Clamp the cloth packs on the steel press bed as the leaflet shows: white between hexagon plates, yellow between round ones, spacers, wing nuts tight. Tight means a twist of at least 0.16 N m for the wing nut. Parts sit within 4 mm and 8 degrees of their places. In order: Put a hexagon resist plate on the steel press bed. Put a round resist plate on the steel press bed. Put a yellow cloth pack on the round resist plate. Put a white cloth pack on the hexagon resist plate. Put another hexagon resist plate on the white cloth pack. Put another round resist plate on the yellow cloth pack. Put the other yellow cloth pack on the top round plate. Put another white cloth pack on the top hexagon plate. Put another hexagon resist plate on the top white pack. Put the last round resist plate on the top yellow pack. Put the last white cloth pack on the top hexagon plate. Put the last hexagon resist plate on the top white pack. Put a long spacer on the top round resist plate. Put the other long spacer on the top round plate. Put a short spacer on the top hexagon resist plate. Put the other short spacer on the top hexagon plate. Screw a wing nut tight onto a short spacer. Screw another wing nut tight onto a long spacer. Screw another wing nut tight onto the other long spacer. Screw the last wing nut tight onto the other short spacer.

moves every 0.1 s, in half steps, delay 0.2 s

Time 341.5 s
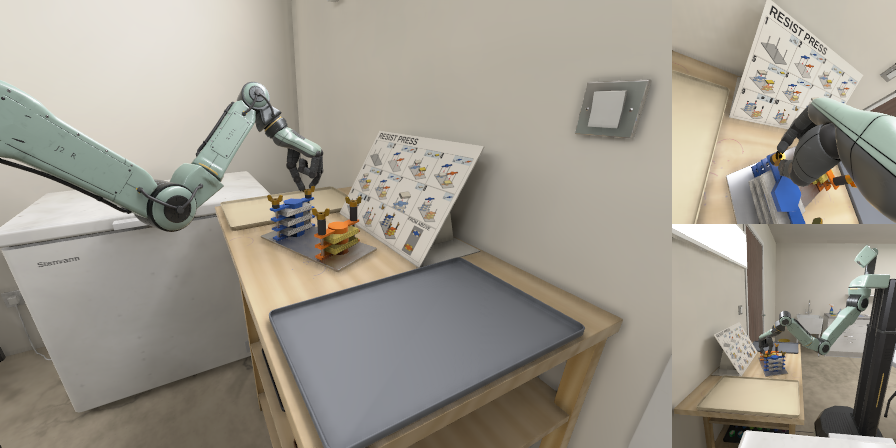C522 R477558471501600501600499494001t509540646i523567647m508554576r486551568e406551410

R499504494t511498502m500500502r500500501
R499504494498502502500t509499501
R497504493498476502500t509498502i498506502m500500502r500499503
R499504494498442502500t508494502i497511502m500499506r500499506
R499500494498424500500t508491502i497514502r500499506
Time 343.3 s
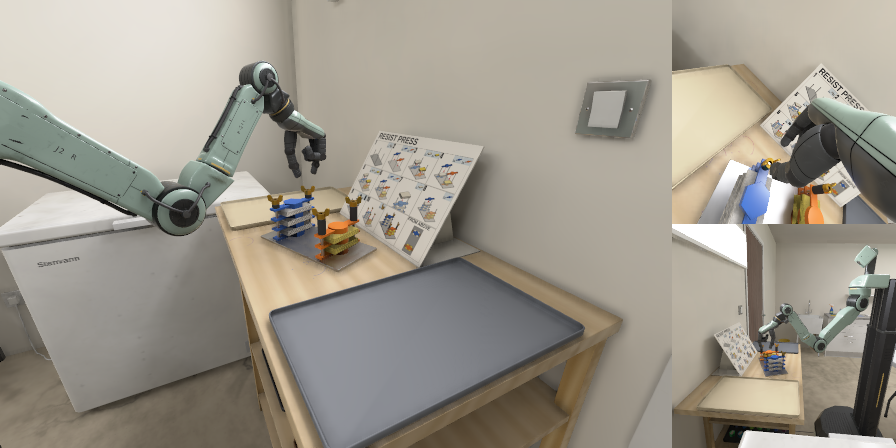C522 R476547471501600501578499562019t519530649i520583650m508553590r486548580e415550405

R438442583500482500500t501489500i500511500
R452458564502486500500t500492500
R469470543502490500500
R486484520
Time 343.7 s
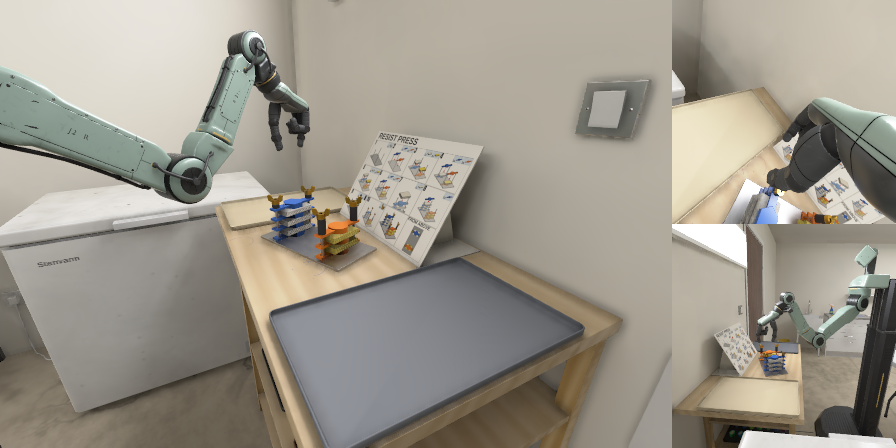C522 R463529489500600499567500574039t519516649i519596650m508553590r486548580e414537418

R497494505
R500502500
hold
hold
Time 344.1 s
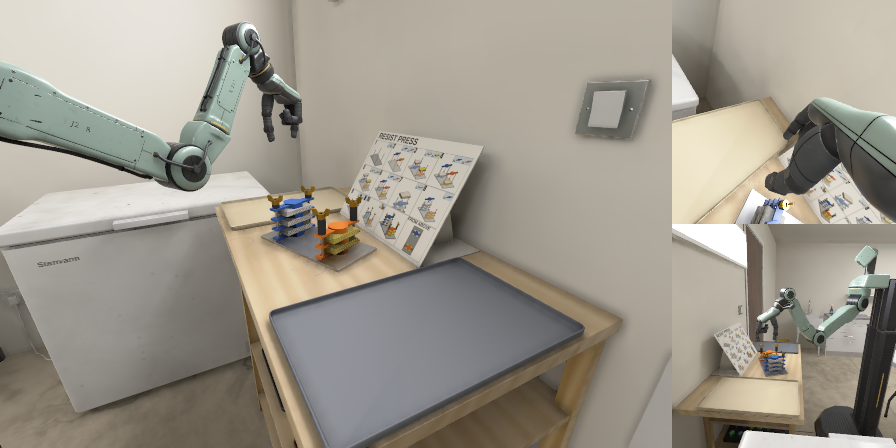C522 R458525494500600500563500577045t519512649i520600650m508553590r486548580e413533422

hold
hold
hold
hold
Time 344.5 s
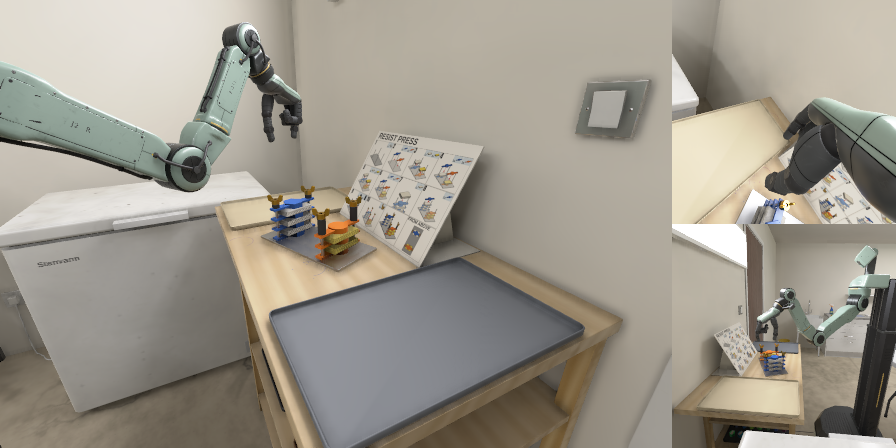C522 R458525494500600500563500577045t519512649i520600650m508553590r486548580e413534422

hold
hold
hold
hold
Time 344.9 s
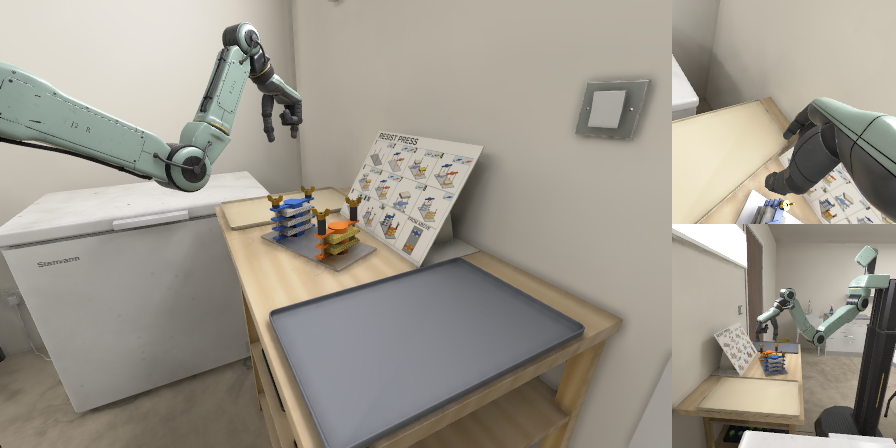C522 R458525494500600500563500577045t519512649i520600650m508553590r486548580e413534422

done
